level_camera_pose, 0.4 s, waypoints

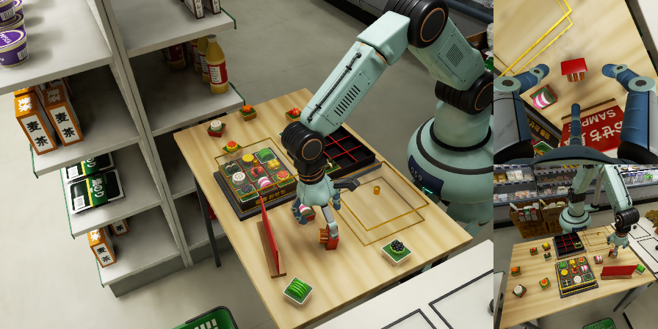R 115 831 686, 20 98 -6, -68 10 -73, 90, tips 0 -53 147, 46 27 147, -46 26 146. Base. Camera 927, -6 67 74, 100 10 0
R529708422520598494432510427090t500500500i500500500m500500500 B500500500

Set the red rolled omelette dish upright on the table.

R530710421520598495434510425075t500505500i494496500m507496500
